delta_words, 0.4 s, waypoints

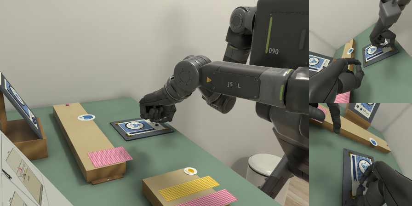R 32 377 897, 0 100 0, -100 0 4, 2, tips 17 34 106, 18 57 108, 7 43 69, -10 41 61, -21 40 55. L 19 312 714, -8 99 9, 67 12 -73, 0, tips 33 -78 95, 29 -110 121, 5 -41 64, -10 -38 59, -22 -38 55. Base. Camera 402, 1 32 95, 100 -4 0

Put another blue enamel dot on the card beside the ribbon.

R left 1 down 19 near 2 close 2t500503499i500497499m500500500r500500500l500500500 L right 0 tipaway 0t500500500i500500500m500500500r500500500l500500500 B500500500
